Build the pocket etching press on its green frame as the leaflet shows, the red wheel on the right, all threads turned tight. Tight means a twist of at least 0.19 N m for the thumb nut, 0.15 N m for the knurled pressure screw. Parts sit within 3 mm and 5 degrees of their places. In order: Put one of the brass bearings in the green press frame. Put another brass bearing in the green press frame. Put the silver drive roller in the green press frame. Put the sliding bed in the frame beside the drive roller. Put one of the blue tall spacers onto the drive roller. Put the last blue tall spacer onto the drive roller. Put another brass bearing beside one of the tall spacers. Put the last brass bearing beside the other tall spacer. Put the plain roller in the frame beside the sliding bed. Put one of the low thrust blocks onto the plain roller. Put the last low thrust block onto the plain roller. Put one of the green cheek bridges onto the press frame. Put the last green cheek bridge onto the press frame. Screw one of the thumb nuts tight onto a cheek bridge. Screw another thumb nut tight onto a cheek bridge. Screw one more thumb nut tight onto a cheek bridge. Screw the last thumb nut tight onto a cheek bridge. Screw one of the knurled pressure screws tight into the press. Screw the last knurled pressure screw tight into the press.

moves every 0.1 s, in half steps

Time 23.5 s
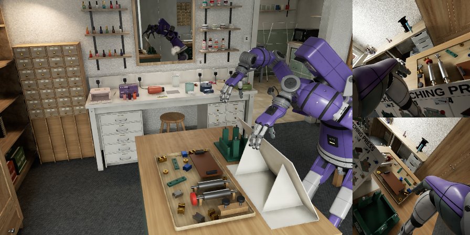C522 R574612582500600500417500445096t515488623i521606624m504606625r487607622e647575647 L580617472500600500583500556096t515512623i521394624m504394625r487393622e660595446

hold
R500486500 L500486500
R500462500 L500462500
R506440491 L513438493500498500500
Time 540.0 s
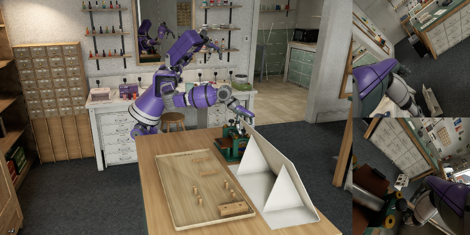C522 R585643544501594466600500504020t515522624i515570625m507544574r490540566e492612583 L577596797500600500404500473096t515512623i521394624m504394625r487393622e517601830

R503500546i500501500
R489498555
R496498560t506503500
R471498538t506506500
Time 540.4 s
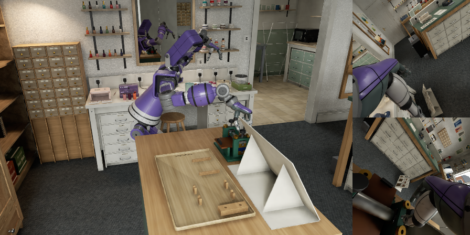C522 R583643553501594466600500503023t514520624i515571625m507544574r490540566e488612583 L576596797500600500404500473096t515512623i521394624m504394625r487393622e517601830

R438500506e434500497
R456500474t500501500
R497500454t499499500
R508502437i499499500
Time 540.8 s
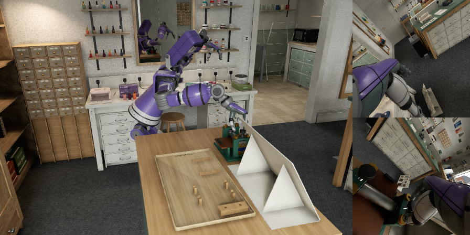C522 R578642550502594466600500505023t516523624i516577626m507544574r490540566e483612583 L577596798500600500404500473096t515512623i521394624m504394625r487393622e518601830

R501504434
R528502458i499492500e545496501
R564500493e570492504 Le494496501
R546502527i500499500
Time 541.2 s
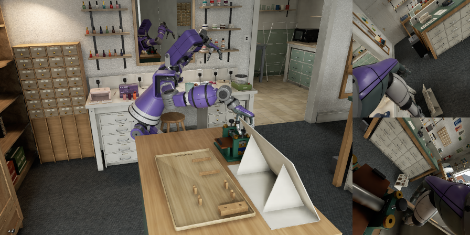C522 R585643544501594466600500504020t515522624i515571626m507544574r490540566e492611583 L577596797500600500404500473096t515512623i521394624m504394625r487393622e517601830

R506500548
R491498555i500501500
R497498558t506503500
R471500538t506506500
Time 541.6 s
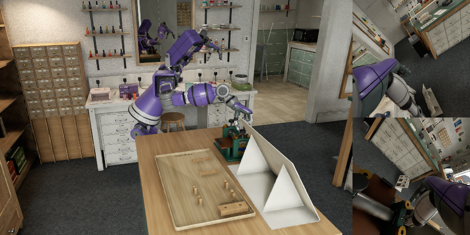C522 R583643553502594466600500503023t514519625i515571626m507544574r490540566e488611583 L576596797500600500404500473096t515512623i521394624m504394625r487393622e517601830

R436502507e432504497
R454500475t500501500e463504499
R497498454
R508500439
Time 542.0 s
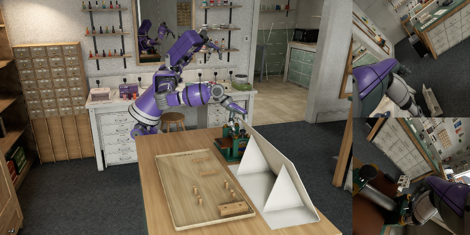C522 R578642551502594466600499505022t516523625i517575626m507544574r490540566e482612583 L577596798500600500404500473096t515512623i521394624m504394625r487393622e518601830

R500504431i498499500
R523506452i498492499
R557500490
R542500528i500499500
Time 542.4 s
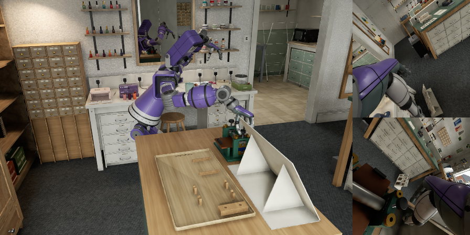C522 R584643544501594466600500504020t515523625i515571626m507544574r490540566e491612583 L577596797500600500404500473096t515512623i521394624m504394625r487393622e518601830

R506500548
R492498553
R499498555
R495500526t504504499
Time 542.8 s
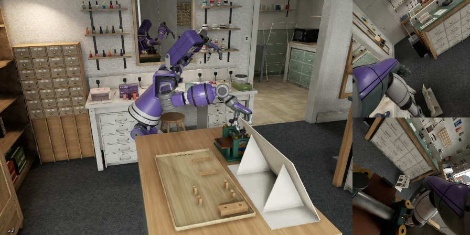C522 R583643554501594466600500504021t515522625i515571626m507544574r490540566e488612583 L577596797500600500404500473096t515512623i521394624m504394625r487393622e518601830

R481502487
R482500471t500501500
R491500473t499500500
R502500487
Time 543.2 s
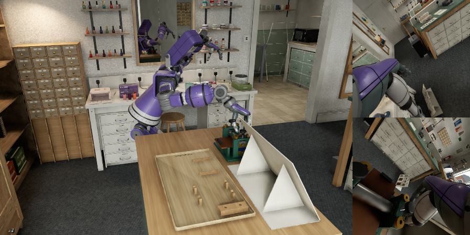C522 R580643549501594466600500503020t515523624i515571626m507544574r490540566e486612583 L577596797500600500404500473096t515512623i521394624m504394625r487393622e518601830

R503500495
hold
hold
Rt500502500i500495499
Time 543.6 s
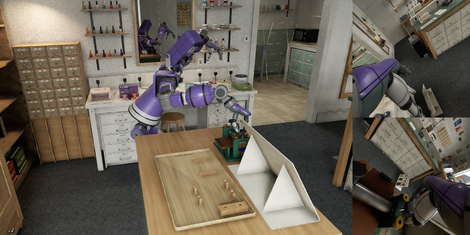C522 R580643549501594466600500503020t515523624i515571626m507544574r490540566e487612583 L577596797500600500404500473096t515512623i521394624m504394625r487393622e518601830

Rt500504500i500493499
Ri500494500
Rt500503500i500501500
R498500500t500500501i500501500
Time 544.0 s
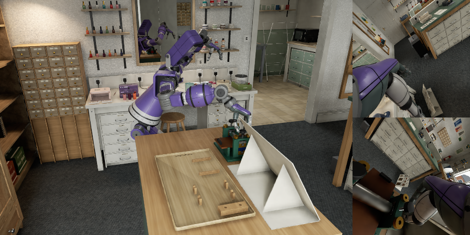C522 R581643549501594466600500503015t515526624i515569626m507544574r490540566e487612583 L577596797500600500404500473096t515512623i521394624m504394625r487393622e518601830

Rt501514497i502482495m500500499r500500498
Rt503530489i505467487m500500497r500500497
Rt505540480i508457478r500500497
Rm500500497r500500497
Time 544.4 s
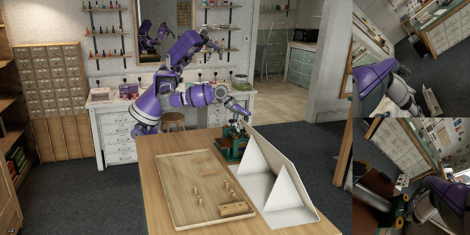C522 R580643549501594466600500503011t515530624i516567625m507544571r490540563e486612583 L577596797500600500404500473096t515512623i521394624m504394625r487393622e518601830

Rt505540480i507457477m500500497r500500497
Rm500500497r500500497
Rm500500497r500500497
hold
R500500502500502500500m500500497r500501497
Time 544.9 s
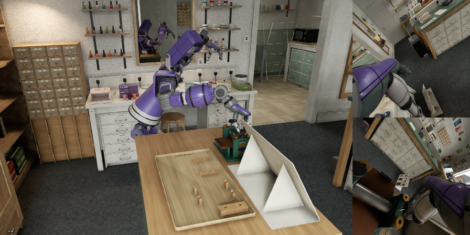C522 R580643549501594466600500503011t515530624i515567625m507544567r490540559e486612583 L577596797500600500404500473096t515512623i521394624m504394625r487393622e518601830

R502500502500516500500
R502500502500530500500m500500497
R502500500500536500500m500501498r500501499
R502500500500536500500
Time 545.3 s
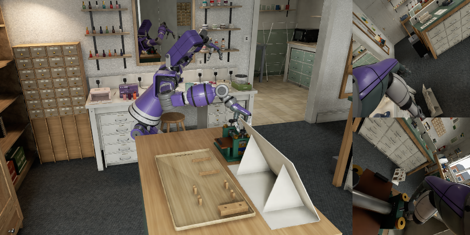C522 R580643549497594466599500489011t513530624i516567625m507544564r490541557e488612583 L577596797500600500404500473096t515512623i521394624m504394625r487393622e518601830

R502500498498536500500
R502500498498536502500t510539480m500500499r500501499
R500500500500494500500
R498500500
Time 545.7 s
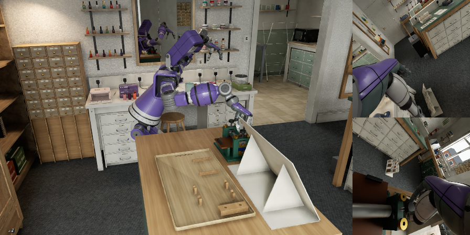C522 R581643549491594467596499471011t512529624i516566625m507545563r490543556e490612583 L577596797500600500404500473096t515512623i521394624m504394625r487393622e518601830

Rt510541479i507459478
hold
hold
R500500500500510502500
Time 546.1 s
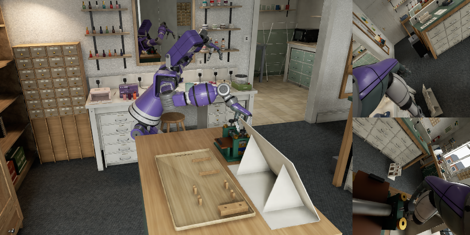C522 R581643549493594467597499475011t513529624i516566625m507545563r490543555e489612583 L577596797500600500404500473096t515512623i521394624m504394625r487393622e518601830

R502500500501520504500
R502500500500524502500t511540479
R502500498500524502500
R500500498
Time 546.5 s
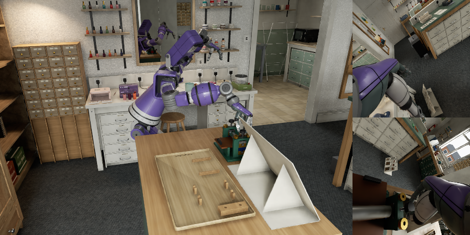C522 R581643549487594469592500461011t512529624i516565625m507545563r490543555e492613583 L577596797500600500404500473096t515512623i521394624m504394625r487393622e518601830

R500500500500506502500
hold
hold
Rt507523492i502478492
R498498500t500501500i500499500
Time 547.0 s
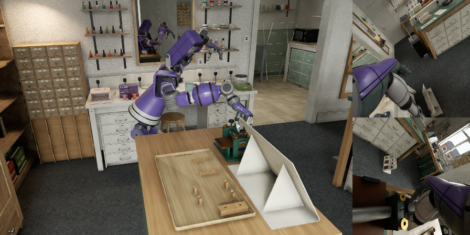C522 R581643549486594469591500459012t511528624i516565625m507545563r490543555e493613583 L577596797500600500404500473096t515512623i521394624m504394625r487393622e518601830

Rt500499500i500501500
R498496498t501499500i501502500
Rt501499500i501501500
Rt500498500i500501500
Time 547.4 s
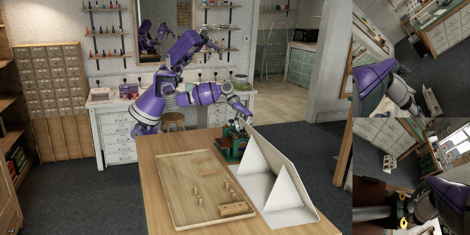C522 R581642549485594469591501458015t512526624i517569625m507545563r490543555e493613583 L577596797500600500404500473096t515512623i521394624m504394625r487393622e518601830

Rt501493500i499506500m500499504r500499504
Rt502494500i498508500m500499506r500497506
Rt503497500i499505500m499500507r500497507
Ri499499500m499500506r500499506
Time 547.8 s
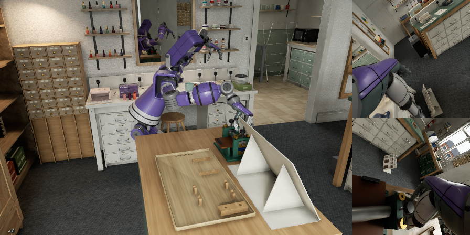C522 R581642549485594469591501458024t514521624i515576625m506544569r490540562e493613583 L577596797500600500404500473096t515512623i521394624m504394625r487393622e518601830

Ri500497500m500500505
R502502502i500497500m500500504r500501503
Rm500500502
Rm500500501r500500501
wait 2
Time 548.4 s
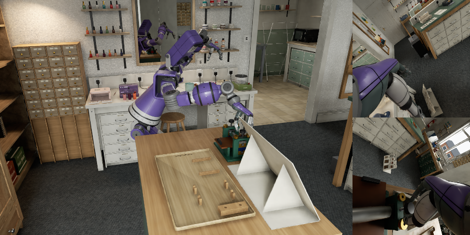C522 R581643549485594469591501458022t514521624i515573625m506543574r490540566e494613583 L577596797500600500404500473096t515512623i521394624m504394625r487393622e518601830

R500474500t501497500i500503500
R497450505
R480446533504504497500
R462452563507506494500
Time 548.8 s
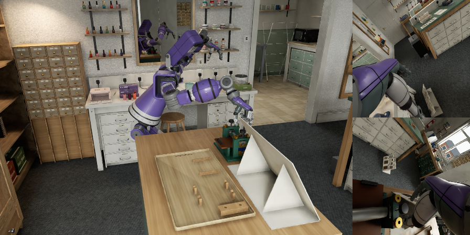C522 R579635552486594471590501457026t515518624i515575625m506544574r490540566e494612583 L577596797500600500404500473096t515512623i521394624m504394625r487393622e518601830

R449464580511508494500
R444480589513510493500
R441488593515512495500
R440488596515510495500
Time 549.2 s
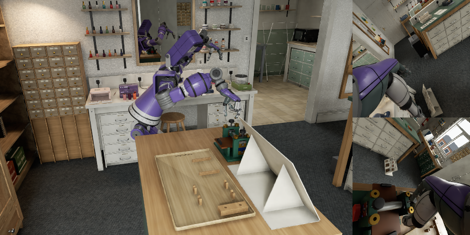C522 R568629571489597479587499451027t515518624i515575625m506544574r490540566e483611583 L577596797500600500404500473096t515512623i521394624m504394625r487393622e518601830

R438488598515510493500
R440490596515510493500
R441492593515510493500e472504502
R441494593515510493500e480508502
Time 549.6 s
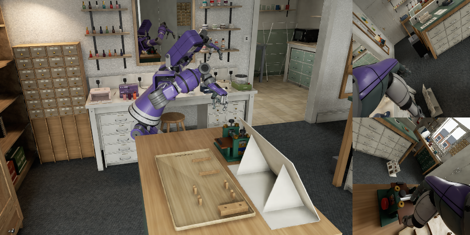C522 R557627590494599488584499446027t515518624i515575625m506544574r490540566e474610583 L577596797500600500404500473096t515512623i521394624m504394625r487393622e518601830

R443494593515510493500
R446494586515510495500
R458496566511508496500
R473498546508504498500
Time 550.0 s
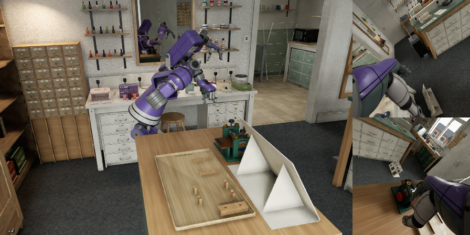C522 R544626610500600498579499439027t515518624i515576625m506544574r490540566e472611584 L577596797500600500404500473096t515512623i521394624m504394625r487393622e518601830

R485498526
hold
R500500500
hold
